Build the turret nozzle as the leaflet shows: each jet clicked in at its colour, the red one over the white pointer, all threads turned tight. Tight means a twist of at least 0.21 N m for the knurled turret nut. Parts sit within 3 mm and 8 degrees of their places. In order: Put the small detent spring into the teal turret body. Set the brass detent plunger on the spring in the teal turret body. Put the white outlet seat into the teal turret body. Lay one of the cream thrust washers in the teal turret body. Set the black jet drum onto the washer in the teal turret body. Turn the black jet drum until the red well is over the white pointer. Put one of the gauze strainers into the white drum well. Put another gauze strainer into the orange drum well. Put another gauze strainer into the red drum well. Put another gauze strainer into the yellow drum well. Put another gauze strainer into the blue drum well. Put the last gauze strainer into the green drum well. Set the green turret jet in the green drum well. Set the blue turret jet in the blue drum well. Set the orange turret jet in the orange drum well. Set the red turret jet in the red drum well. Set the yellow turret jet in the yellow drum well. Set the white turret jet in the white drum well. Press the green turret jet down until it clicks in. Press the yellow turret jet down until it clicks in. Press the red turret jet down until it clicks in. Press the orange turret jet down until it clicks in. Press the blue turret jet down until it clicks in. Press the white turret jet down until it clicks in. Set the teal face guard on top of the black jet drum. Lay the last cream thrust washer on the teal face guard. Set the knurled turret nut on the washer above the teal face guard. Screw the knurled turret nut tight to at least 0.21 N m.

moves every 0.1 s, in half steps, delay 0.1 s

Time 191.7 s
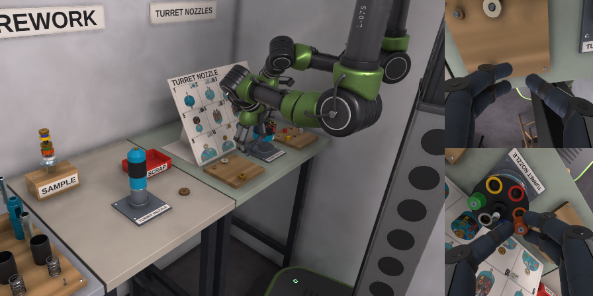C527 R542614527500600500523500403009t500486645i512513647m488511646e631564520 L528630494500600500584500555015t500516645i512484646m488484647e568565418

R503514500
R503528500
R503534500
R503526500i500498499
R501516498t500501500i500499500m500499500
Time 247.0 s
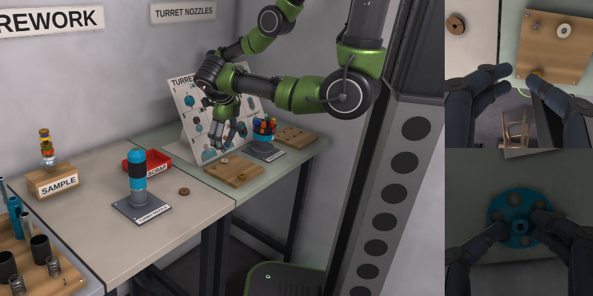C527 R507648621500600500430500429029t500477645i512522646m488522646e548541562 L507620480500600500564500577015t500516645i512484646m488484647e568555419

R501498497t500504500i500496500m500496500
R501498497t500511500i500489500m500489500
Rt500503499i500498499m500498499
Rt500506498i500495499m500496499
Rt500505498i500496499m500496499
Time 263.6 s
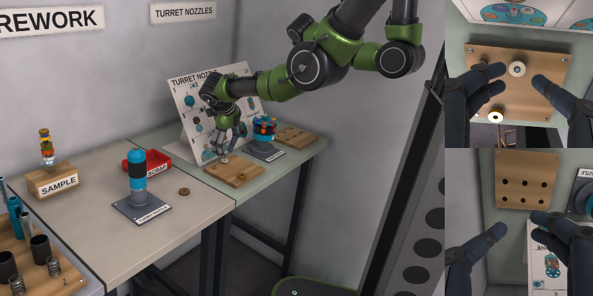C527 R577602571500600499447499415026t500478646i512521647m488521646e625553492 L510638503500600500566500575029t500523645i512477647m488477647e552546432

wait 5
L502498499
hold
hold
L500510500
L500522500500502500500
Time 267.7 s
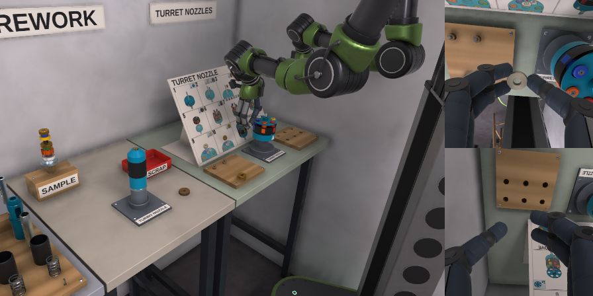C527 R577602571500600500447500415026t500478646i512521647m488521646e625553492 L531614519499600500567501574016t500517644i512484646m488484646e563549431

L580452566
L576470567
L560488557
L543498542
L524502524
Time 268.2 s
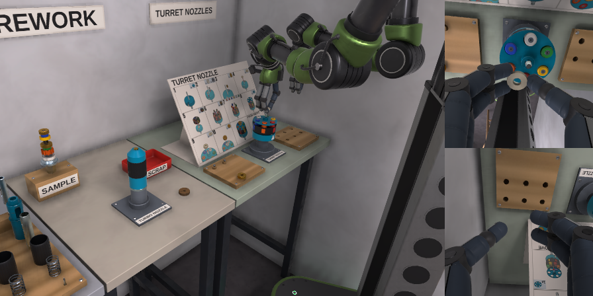C527 R577602572500600500447500415026t500478646i512521647m488521646e625553492 L545608532499600500567501574016t500517644i512484646m488484646e565547439

hold
hold
hold
hold
L494508499
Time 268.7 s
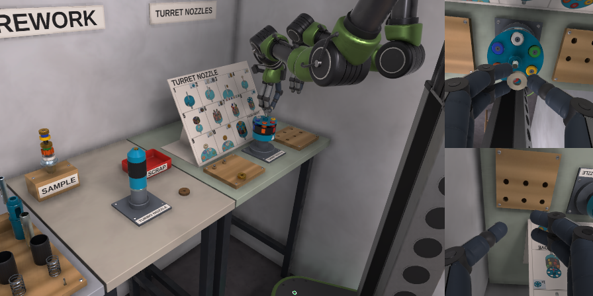C527 R577602571500600500447500415026t500478646i512521647m488521646e625553492 L546608534500600500567500574016t500517644i512484646m488484646e566546440

L487518503
L487524503
L493524501
L499522498
L500518497
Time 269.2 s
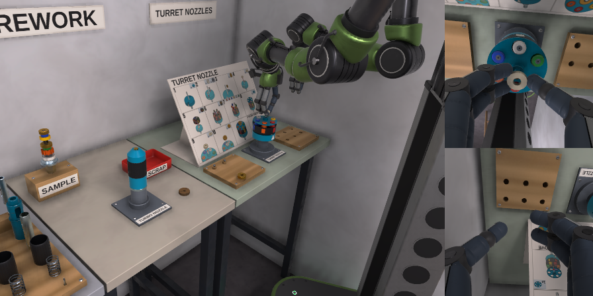C527 R577602572500600500447500415026t500478646i512521647m488521646e625553492 L544613534500600500567500574016t500517644i512484646m488484646e564545442

L500516497
L502512499t500497499i500502500m500503499
L502508499t500499500i500501500m500501500
Lt500501500i500499500m500499500
Lt500502500i500498500m500498500
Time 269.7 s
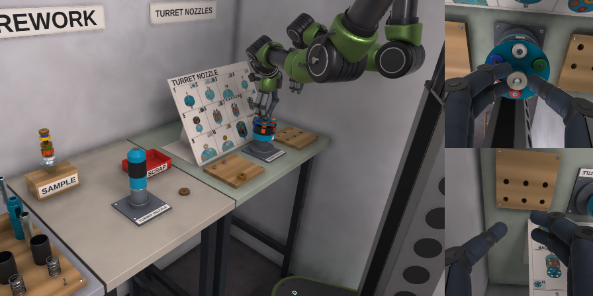C527 R577602572500600500447500415026t500478646i512521647m488521646e625553492 L544616535500600500567500574017t500518645i512484646m488483646e564545442

Lt500503500i500497500m500497500
hold
Li500497500m500497500
Lt500502500m500497500
Li500498500
Li500498500
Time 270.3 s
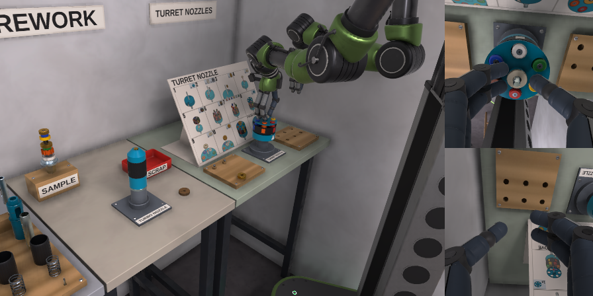C527 R577602572500600500447500415026t500478646i512521647m488521646e625553492 L544616535500600500567500574027t500522645i512479646m488478646e564545442

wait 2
L500482497t500501500
L502466496
L500456490
L496458482t500504500i500496500m500496500
L489470460
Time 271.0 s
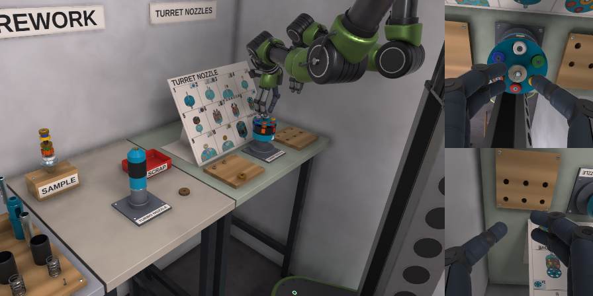C527 R577602572500600500447500415026t500478646i512521647m488521646e625553492 L544610534500600500567500574028t500523645i512478646m488478646e565546440

L483488437
L473510414m500498500
L466530399
L463546394
L459556397
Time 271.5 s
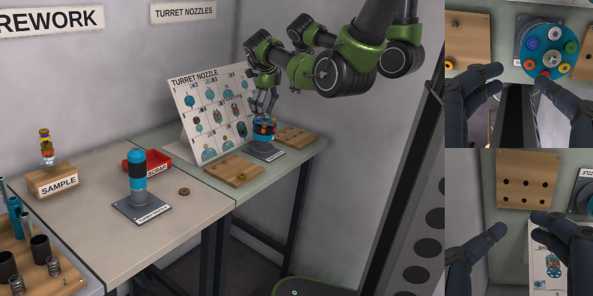C527 R577602571500600500447500415026t500478646i512521647m488521646e625553492 L539611518500600500567500574036t500527645i512474646m488474646e567551427

L459562403
L460566404
L458570405500500500500
L460570407
L461568411
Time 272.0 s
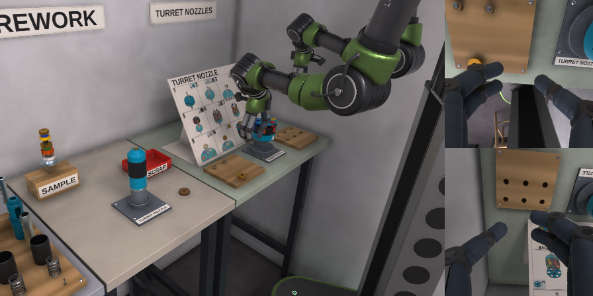C527 R577602571500600500447500415026t500478646i512521647m488521646e625553492 L530625497500600500567500574036t500527645i512474646m488474646e570554415

L463562417
L471550431
L479536451
L489520473
hold
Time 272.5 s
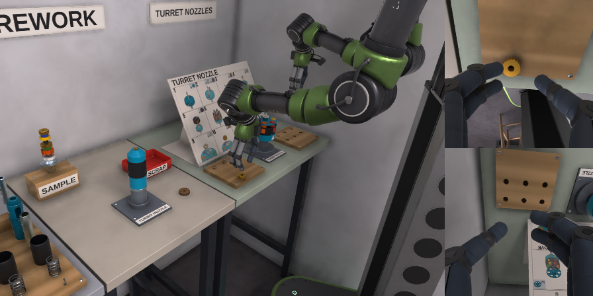C527 R577602571500600500447500415026t500478646i512521647m488521646e625553492 L523637483500600501567499574036t500527645i512474646m488474646e570554412

hold
hold
L502510499
L502522499
L500532500
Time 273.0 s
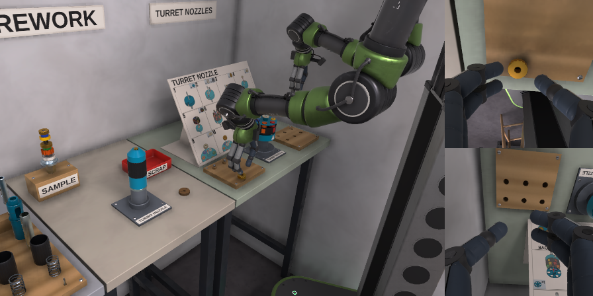C527 R577602571500600500447500415026t500478646i512521647m488521646e625553492 L523639481500600500567500574036t500527645i512474646m488474646e570554412

L500532500
L500528500
L502520499
L502512499
L502504499
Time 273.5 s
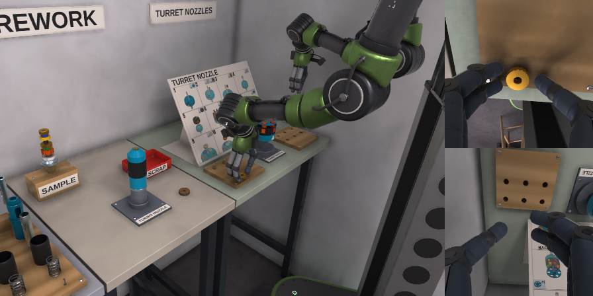C527 R577602571500600500447500415026t500478646i512521647m488521646e625553492 L523645481500600500567500574036t500527645i512474646m488474646e568554414

hold
Lt500497500i500503500m500504500
Lt500493500i500507500m500507500
Lt500498500i500502500m500502500
Lt500495499i500505499m500505499
Lt500494499i500505499m500506499
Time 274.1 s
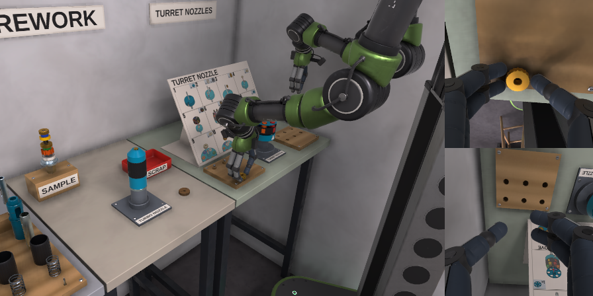C527 R577602571500600500447500415026t500478646i512521647m488521646e625553492 L523645481500600500567500574028t500523645i512478646m488478646e568554414

Lt500494499i500505499m500506499
Lt500495499i500504499
Lt500495499i500504499m500505499
hold
hold
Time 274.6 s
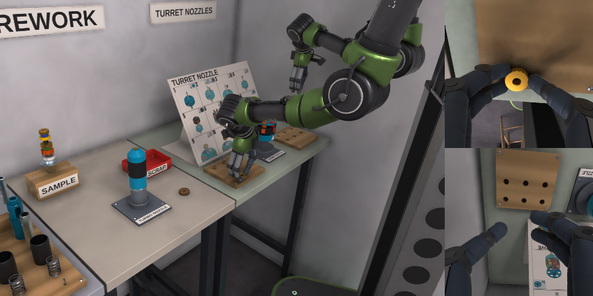C527 R577602571500600500447500415026t500478646i512521647m488521646e625553492 L523645481500600500567500574020t500519644i512482645m488481646e568554414

L502482499t500497499i500502500m500504499
L504464502
L511446517500498500500
L523434535500496500500
L533426558500492500500
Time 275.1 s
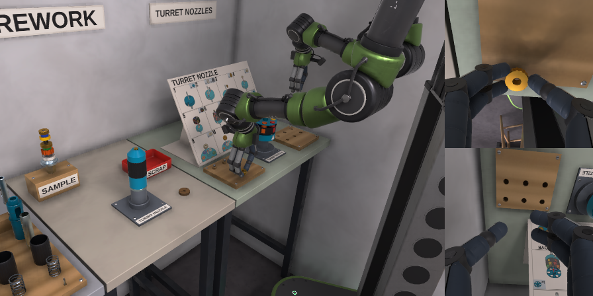C527 R577602571500600500447500415026t500478646i512521647m488521646e625553492 L524639483500600500566500575020t500519645i512482646m488481646e570554413

L542424576500492500500t500496499i500503499
L547426588500490500500t500495499i500504499m500505499
L550428593500490500500m500506499
L552430594500490500500t500495498i500504499
L553432596502490499500t500494498i500505499
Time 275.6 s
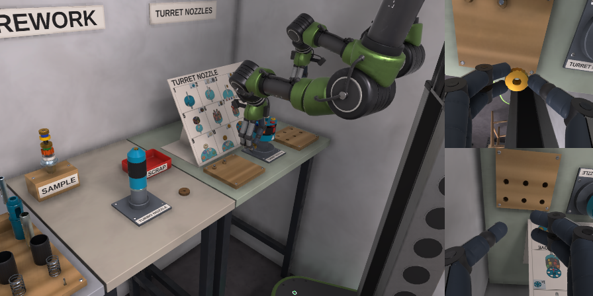C527 R577602571500600500447500415026t500478646i512521647m488521646e625553492 L532623501500600500561501579020t500519645i512482646m488481646e570554418

L551436597502490499500m500506498
L552440599502490499500t500496499i500503499m500505498
L548448597500492500500
L546454594500492500500
L535466577m500504499
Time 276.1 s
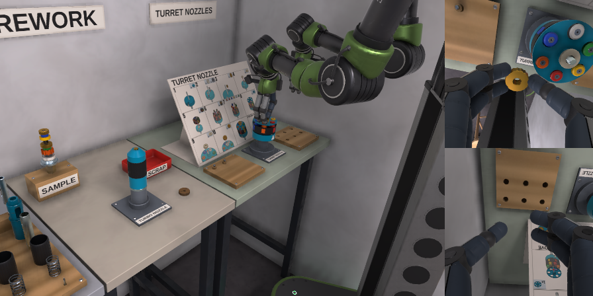C527 R577602571500600500447500415026t500478646i512521647m488521646e625553492 L543610523500600499555501583020t500519645i512483646m488481646e568550431

L526474556502494499500
L516486530
hold
hold
hold
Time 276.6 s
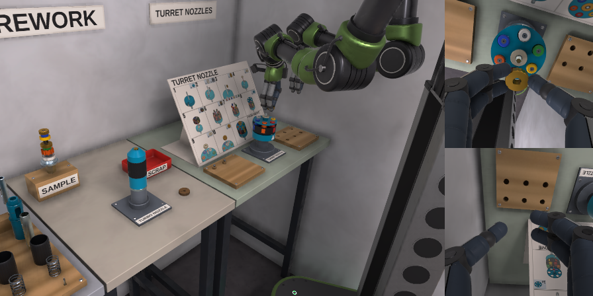C527 R577602572500600500447500415026t500478646i512521647m488521646e625553492 L547607533500600500552500585020t500519645i512483646m488481646e567548437

hold
L491508505
L482516509501500502500
L483522508
L490524503
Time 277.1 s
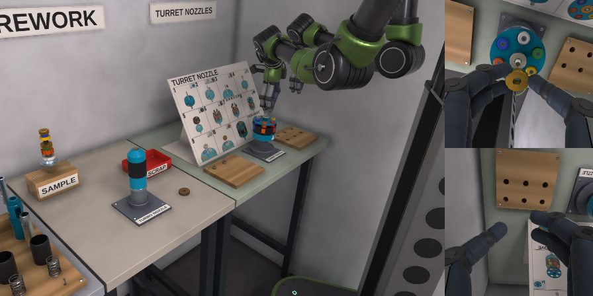C527 R577602572500600500447500415026t500478646i512521647m488521646e625553492 L545608534500600500553500585020t500519645i512483646m488481646e566547439

L498522497
L500518497
hold
hold
hold
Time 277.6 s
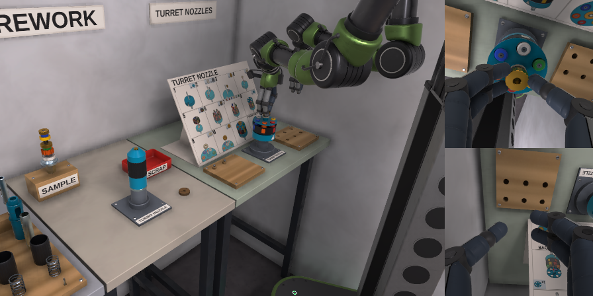C527 R577602571500600500447500415026t500478646i512521647m488521646e625553492 L544612534500600500553500585020t500519645i512483646m488481646e566547439

L502502496500544500500m500505499
L502502496500588500500t500494498m500506498
L502500496500620500500i500504499
L501500494500628500500t500493498
L502500493499630498500
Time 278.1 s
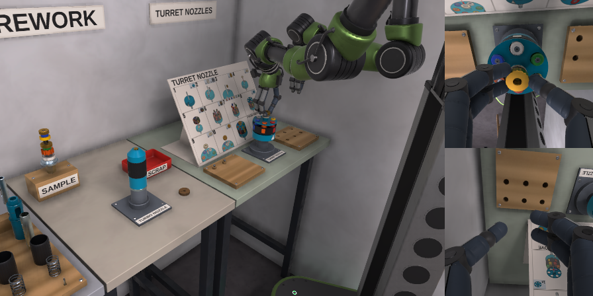C527 R577602572500600500447500415026t500478646i512521647m488521646e625553492 L544613534499600500587501549019t500519645i512483646m488482646e561541448

L501500492499630498500m500505499
L499500493499630498500
L499500493499624498500
L499498493499588498500
hold
